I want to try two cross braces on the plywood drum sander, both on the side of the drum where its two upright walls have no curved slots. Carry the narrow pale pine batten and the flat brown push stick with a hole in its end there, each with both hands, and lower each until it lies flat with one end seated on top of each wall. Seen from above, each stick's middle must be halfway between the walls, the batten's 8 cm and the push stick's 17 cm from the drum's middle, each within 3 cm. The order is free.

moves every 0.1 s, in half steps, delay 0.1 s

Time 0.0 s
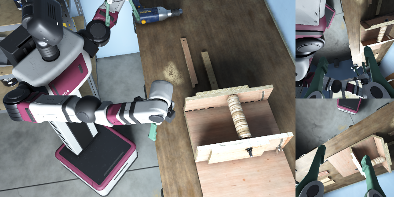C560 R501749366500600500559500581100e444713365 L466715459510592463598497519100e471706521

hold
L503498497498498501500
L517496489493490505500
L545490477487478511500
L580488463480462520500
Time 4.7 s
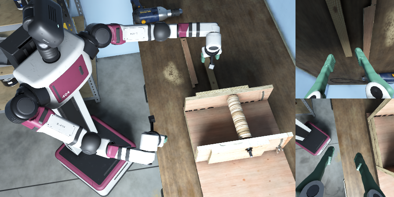C560 R495822386512588546597500476058e430786365 L563825495507595532402512484057e501766490

R500550500e498544501 L502550499e501544497
R500544500e500540500 L500542500e500542500
R500530500e502538499 L500530500e500538504
R500512500e502522499 Le500522504
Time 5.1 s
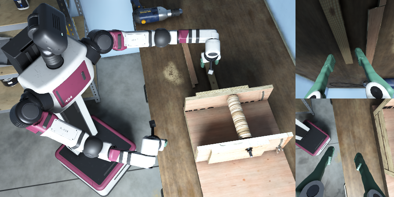C560 R495832386511588546597500476058e430796365 L563834495507595532402512484057e501775490

hold
hold
R497502499 L497502499
hold
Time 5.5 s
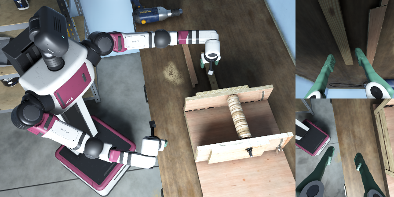C560 R495832386512588546597500476058e430796365 L563834495507595531402512484057e501776490

hold
L501504502
L500510504500502500500
L500520504499506498500
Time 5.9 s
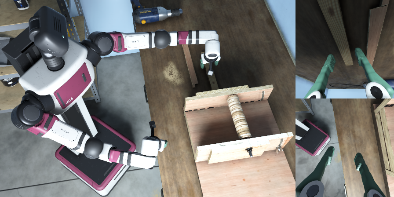C560 R495832386512588546597500476058e430796365 L563835496507595531402512485057e501776490

L501530508497508499500
L504532509498506501500
L503528507
L501520504
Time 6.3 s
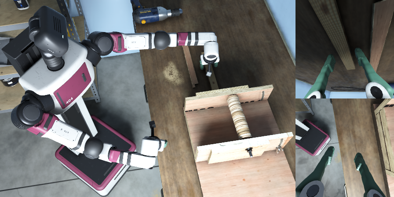C560 R495832386512588546597500476058e430796365 L564842498508595530401512489057e501777488

L501512502
L499504503
hold
hold
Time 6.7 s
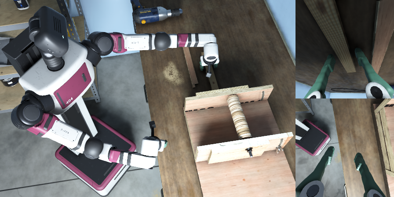C560 R495832386512588546597500476058e430796365 L564844498508595530401512489057e501778488

L500500500
hold
L500500500500500500467
hold
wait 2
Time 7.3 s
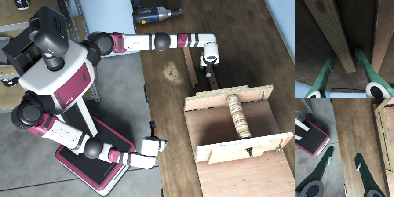C560 R495832386512588546597500476058e430796365 L564844498508595530401512489056e501778488

hold
hold
hold
hold
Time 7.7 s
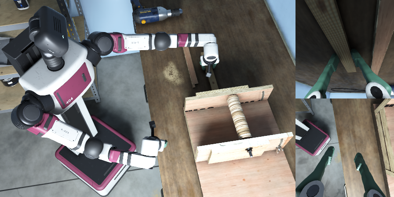C560 R495832386512588546597500476058e430796365 L564844498508595530401512489034e501778488

hold
hold
L500498500500502500500
L502498499502506499500
